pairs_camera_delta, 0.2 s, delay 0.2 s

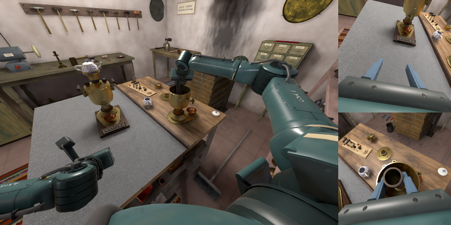R 66 -178 677, 0 18 98, 100 0 0, 41. L -259 153 403, -41 7 91, 85 -33 41, 63. Base. Head -27 38. Camera 550, 0 -79 -62

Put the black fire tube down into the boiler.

R: position x=+0 y=+11 z=+10 grip=-10 | L: position x=+0 y=+0 z=+0 rotation rx=+0.0 ry=+0.0 rz=-0.1 | base forward=+0 left=+0 turn_left=+0.0 | head pan=+0.1 tilt=+0.0
